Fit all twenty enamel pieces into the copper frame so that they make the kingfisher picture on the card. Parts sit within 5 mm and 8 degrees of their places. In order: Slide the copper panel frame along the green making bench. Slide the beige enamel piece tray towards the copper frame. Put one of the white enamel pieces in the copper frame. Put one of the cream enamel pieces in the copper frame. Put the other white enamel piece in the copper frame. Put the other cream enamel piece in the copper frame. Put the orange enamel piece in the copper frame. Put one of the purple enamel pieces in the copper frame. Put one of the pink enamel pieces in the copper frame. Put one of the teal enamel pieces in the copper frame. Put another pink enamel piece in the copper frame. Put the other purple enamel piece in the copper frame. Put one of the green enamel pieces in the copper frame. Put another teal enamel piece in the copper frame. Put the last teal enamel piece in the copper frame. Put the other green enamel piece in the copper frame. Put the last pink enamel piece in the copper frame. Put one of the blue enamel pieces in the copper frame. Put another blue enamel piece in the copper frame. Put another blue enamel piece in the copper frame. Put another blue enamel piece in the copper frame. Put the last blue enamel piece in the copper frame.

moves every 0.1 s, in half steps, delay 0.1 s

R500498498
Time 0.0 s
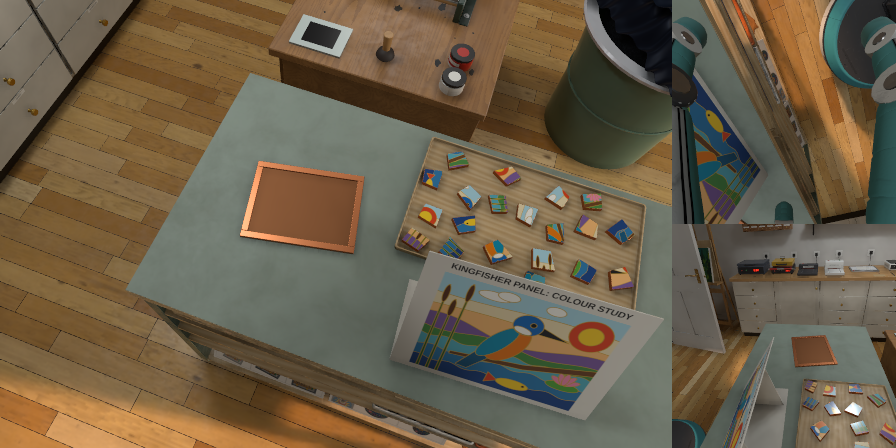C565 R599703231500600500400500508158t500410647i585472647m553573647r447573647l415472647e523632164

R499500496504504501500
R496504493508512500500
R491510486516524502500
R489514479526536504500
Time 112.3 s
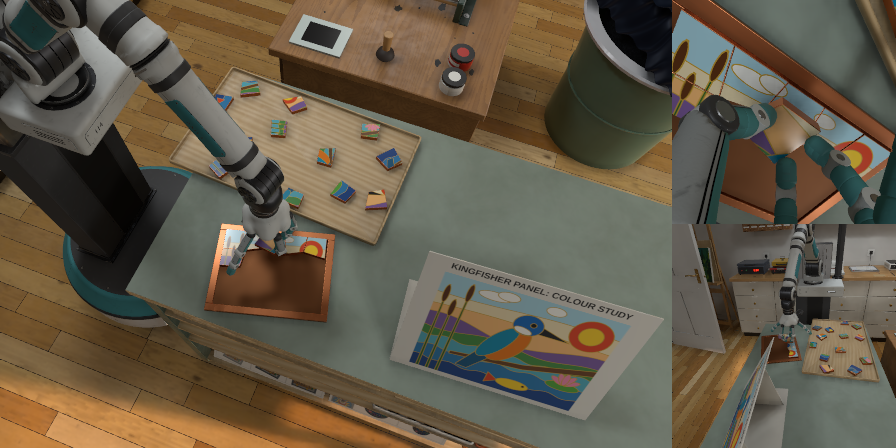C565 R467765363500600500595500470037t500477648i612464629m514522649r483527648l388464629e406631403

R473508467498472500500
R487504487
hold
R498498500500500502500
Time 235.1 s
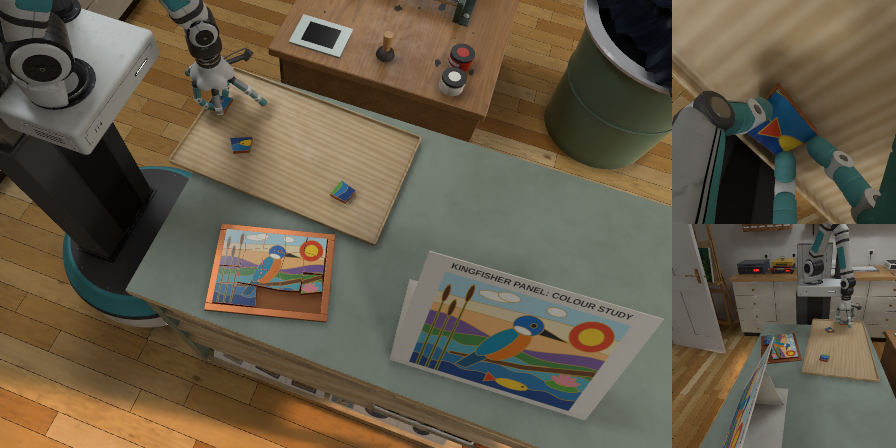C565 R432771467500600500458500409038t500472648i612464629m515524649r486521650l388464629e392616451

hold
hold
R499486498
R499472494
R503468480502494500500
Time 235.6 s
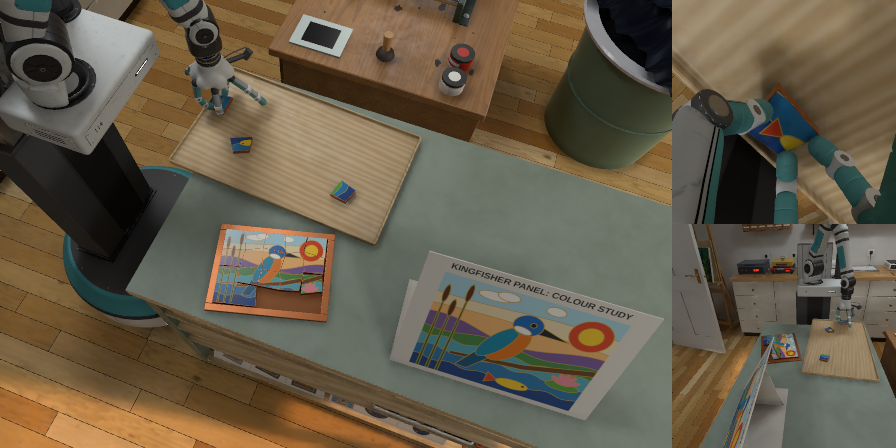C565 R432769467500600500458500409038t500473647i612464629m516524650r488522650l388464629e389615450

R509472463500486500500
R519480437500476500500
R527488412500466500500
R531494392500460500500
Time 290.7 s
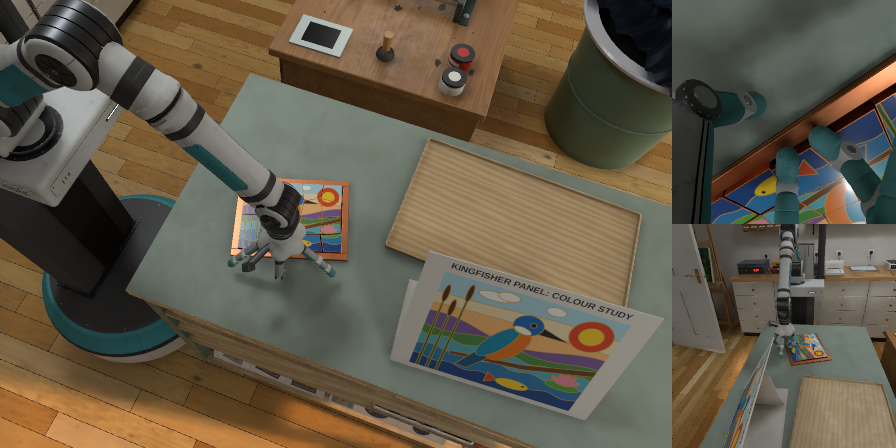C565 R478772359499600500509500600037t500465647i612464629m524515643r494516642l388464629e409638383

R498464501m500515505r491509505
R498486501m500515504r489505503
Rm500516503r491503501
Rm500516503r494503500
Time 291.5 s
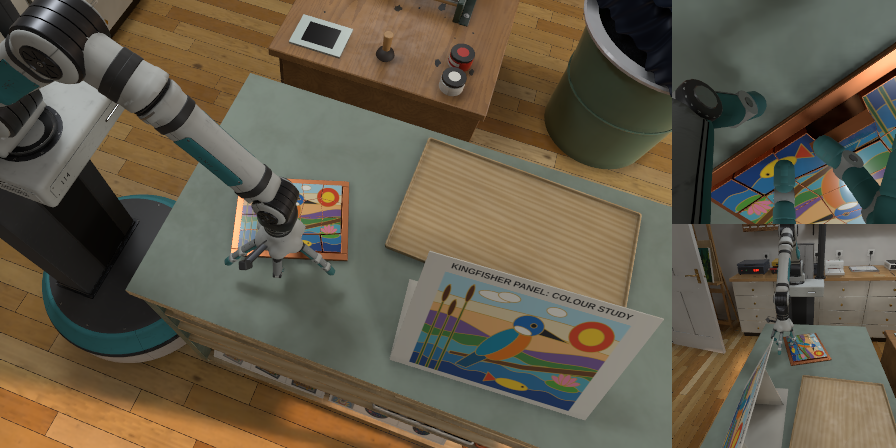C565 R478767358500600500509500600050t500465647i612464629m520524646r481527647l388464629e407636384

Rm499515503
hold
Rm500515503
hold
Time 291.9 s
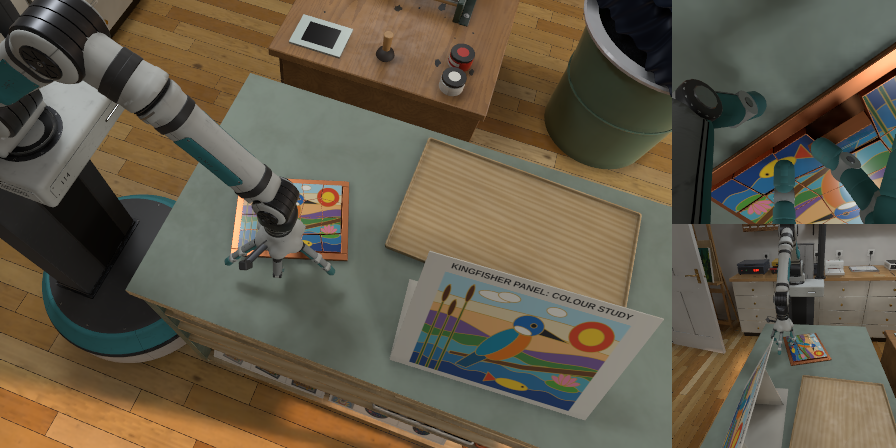C565 R478767358500600500509500600049t500465647i612464629m518525646r481527647l388464629e407636384

hold
hold
Rm503514503
R497504503m504513503
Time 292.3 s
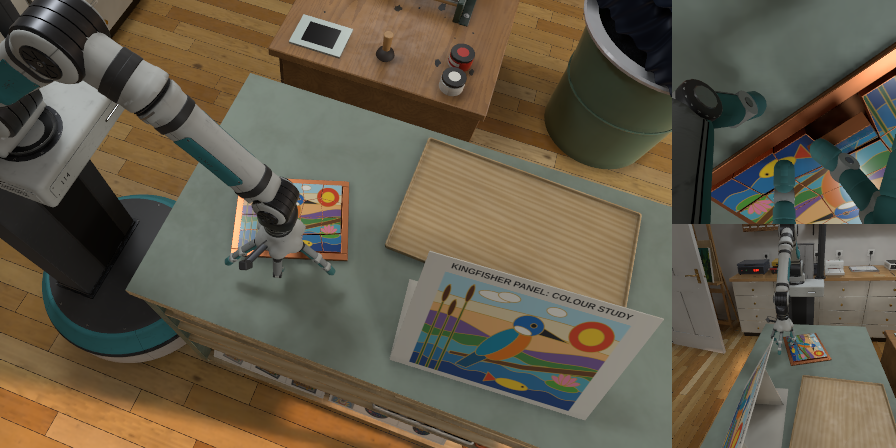C565 R478767358500600500509500600049t500465647i612464629m517525646r481527647l388464629e407636384

R498506501m505513503
R497508497m505512503
R497510497m506512503
R497512497m505511503
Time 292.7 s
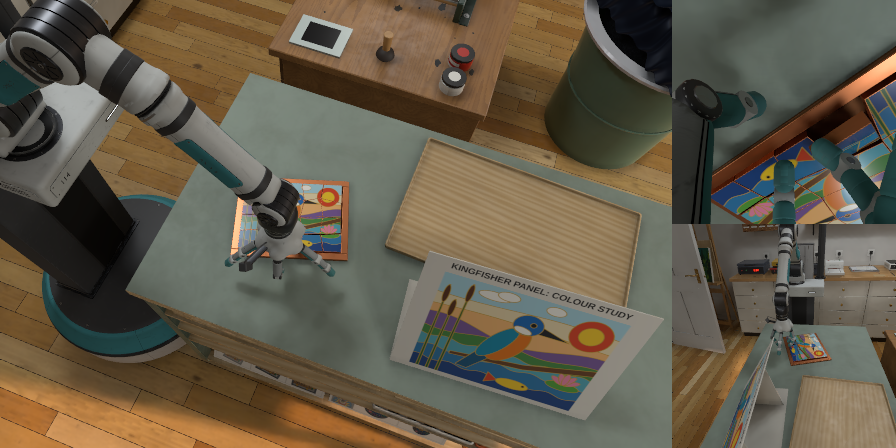C565 R478768357500600500509500600050t500465647i612464629m518526646r481527647l388464629e407636383

R496514499m505510503
R496514499
R498514500m503511503
R498512500m502511503
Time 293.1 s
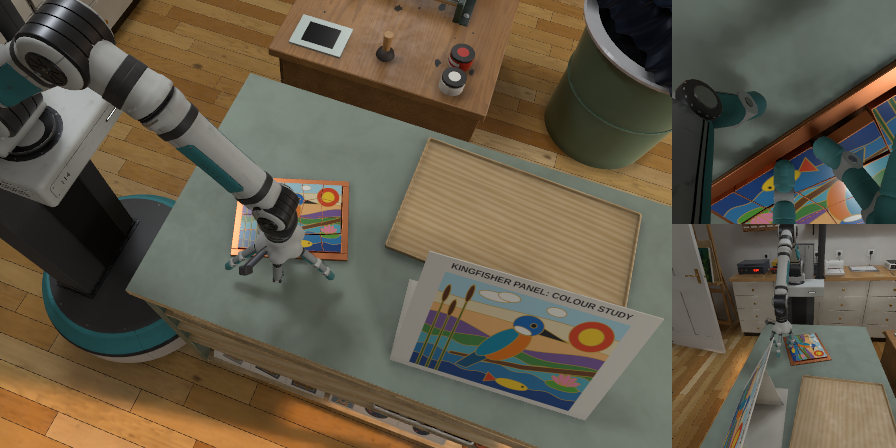C565 R478771356500600500509500600050t500465647i612464629m520525646r481527647l388464629e408637382

R498510500m500512503
R498508501m499512503
Rm498512502
R498502501m498512502
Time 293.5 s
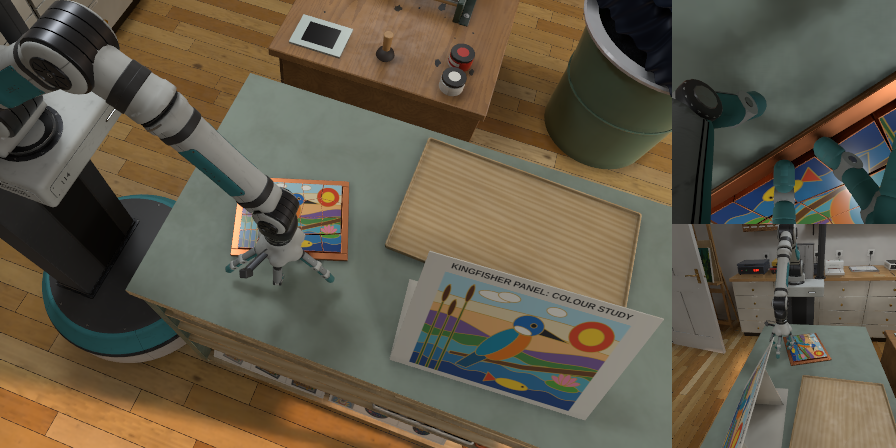C565 R477773356499600500509500600051t500465647i612464629m519526647r481527647l388464629e409639382

R499500498
R499500494
R499500487m501509501
R498498483m502505500
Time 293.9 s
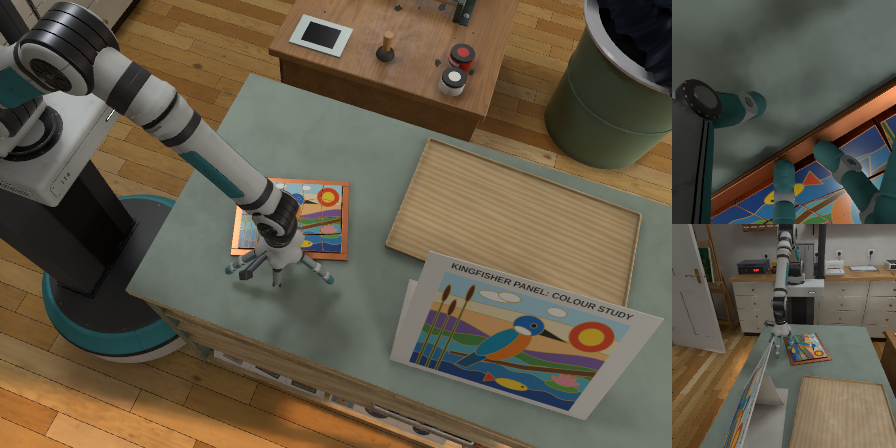C565 R477773354499600500509500600052t500465647i612464629m518531648r481527647l388464629e409639381

R498498481m504499499
R498496481m504490498
Rm501492499
Rm498495500
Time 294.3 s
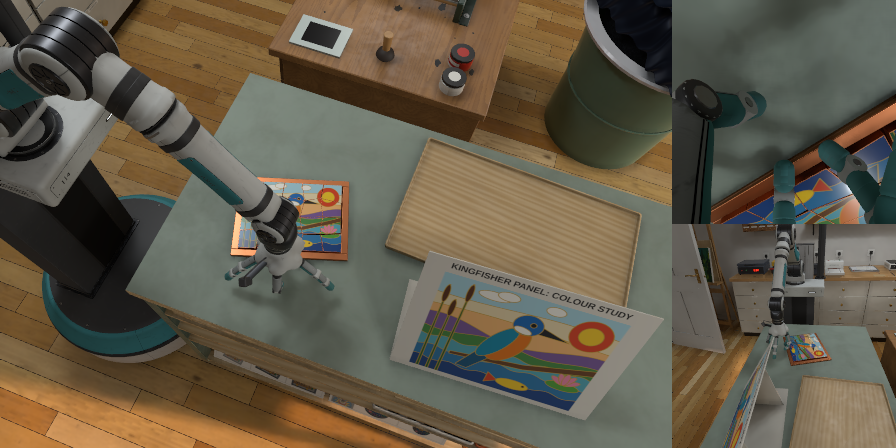C565 R477773351500600500509500600052t500465647i612464629m522527646r481527647l388464629e409640379

R498498500
Rm498500500
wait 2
R498500500
hold
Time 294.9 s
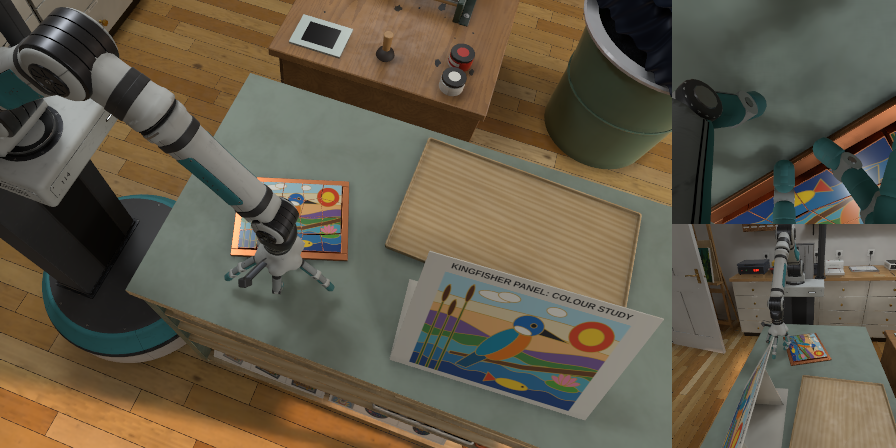C565 R477773351500600500509500600050t500465647i612464629m519526647r481527647l388464629e409640379

hold
R499496498t500497500i494502504m502503500r498503500l506502504
R497486493t500483500i441519519m511516500r489515500l559519519
R493470488t500480500i445518518m513518500r487518500l555518518
R484446482t500481500i460513510m513517500r487517500l540513510
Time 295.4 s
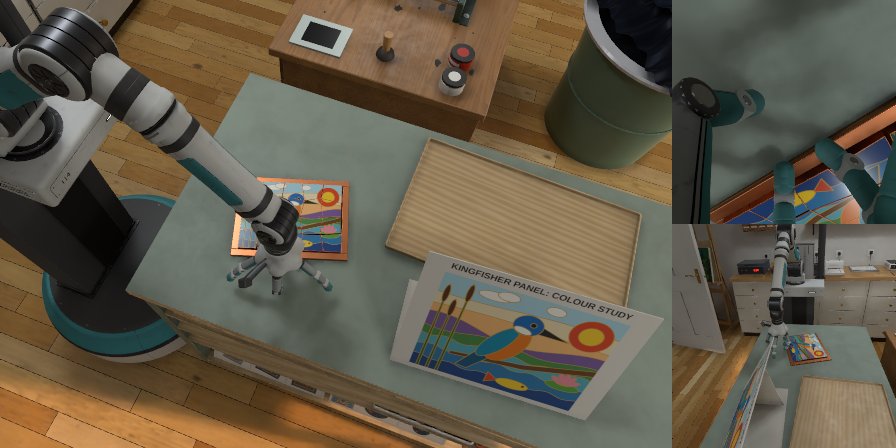C565 R477772350499600500509500600060t500460647i599468638m522530647r478530647l401468638e409639379

R472432477t500486499i488503499m510513499r490513499l512504499
R468436480t500488500i502499499m508511500r492511500l498499499
R471448485t500489500i507497499m507510500r493510500l493497499
R472454487t500489500i510497499m507510500r493510500l490497500
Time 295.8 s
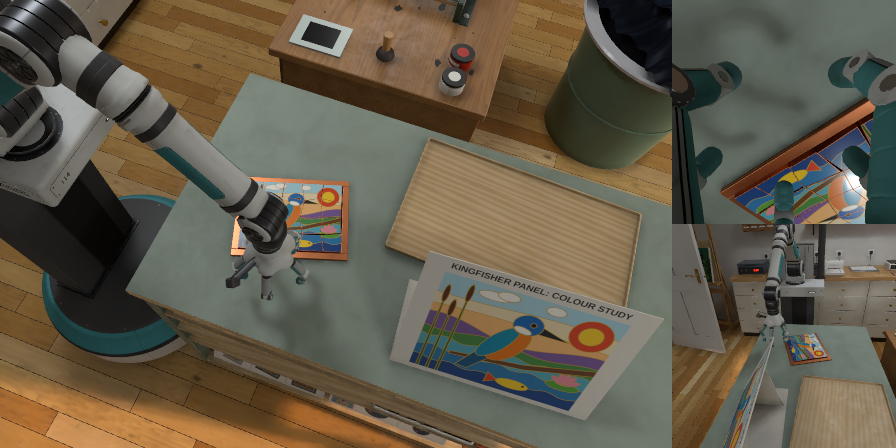C565 R472758346500600500509500600110t500437647i561480647m537551647r463551647l439481647e399630380

R470452487t500489500i510497500m507510500r493510500l490496500
R457440482t500489500i511496500m507510500r493510500l489497500
R445428479t500489500i511496500m507509500r493509500l489496500
R445434481t500488500i511496500m507509500r493509500l489496500
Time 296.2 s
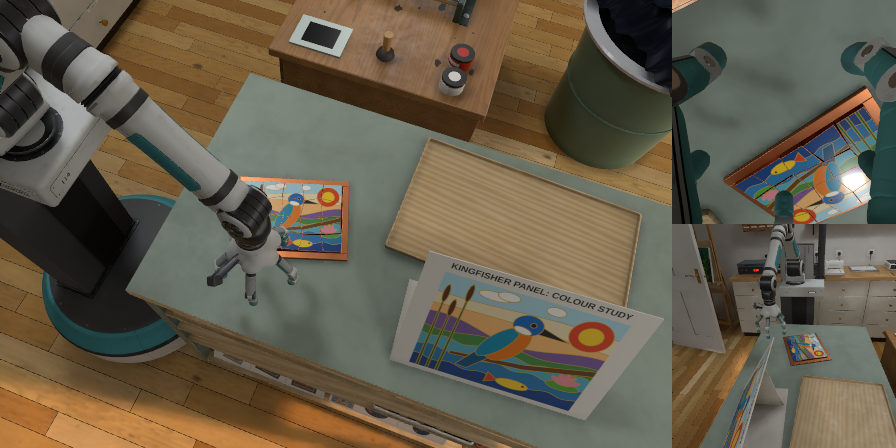C565 R464746342500600500509500600138t500423647i573476647m545563647r455563647l427476647e389623382

R452448485t500490500i510497499m506509499r494509499l490497499
R468466488
R479478491t500496500i503499500m502503500
Rt500499500
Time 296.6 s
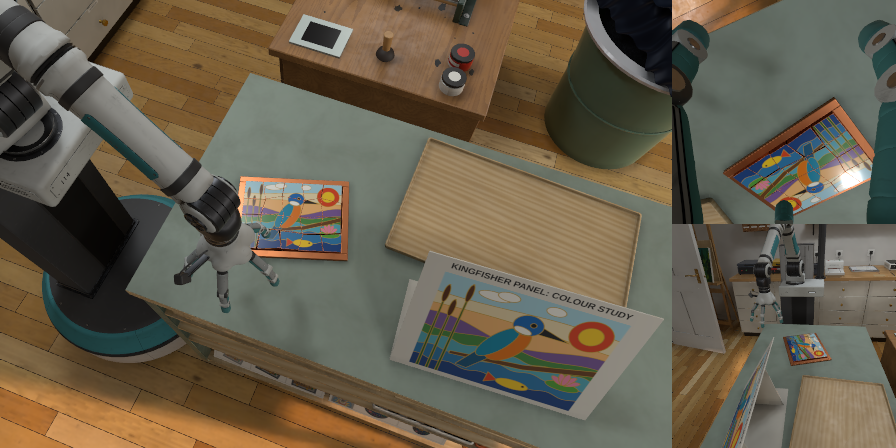C565 R456736339500600500509500600158t500411647i584473647m552572646r448572647l416473647e382619384

hold
R498498500
hold
hold
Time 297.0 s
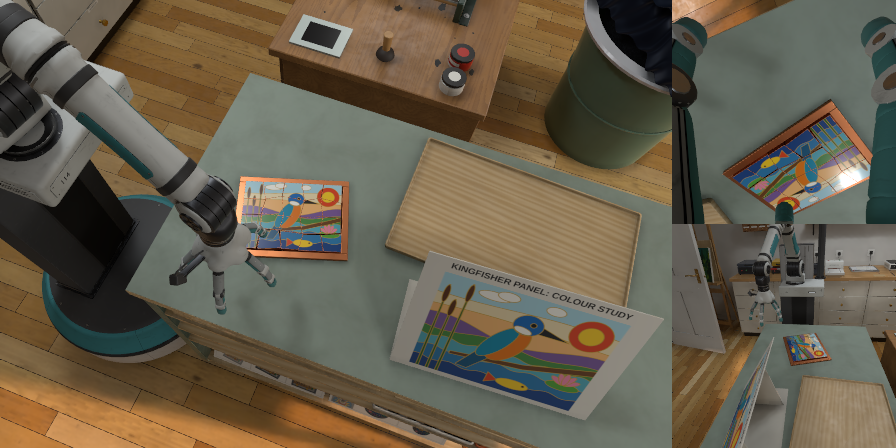C565 R455735339500600500509500600158t500410647i585472647m553573647r447573646l415473646e381618384

hold
hold
hold
hold
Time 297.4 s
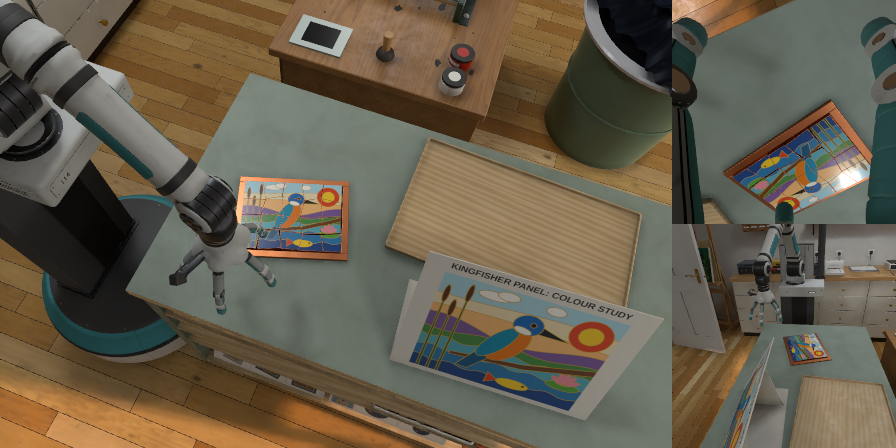C565 R455735339500600500509500600158t500410647i585472647m553573647r447573646l415473646e381618384

hold
hold
hold
hold
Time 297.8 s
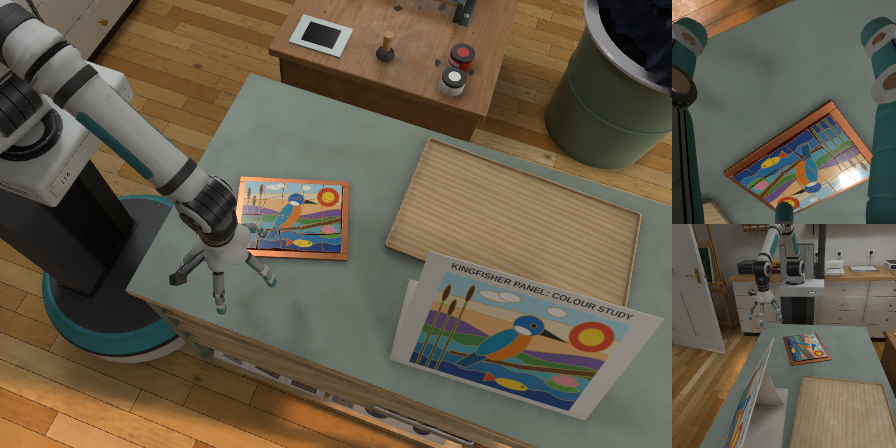C565 R455735339500600500509500600158t500410647i585472647m553573647r447573646l415473646e381618384

done
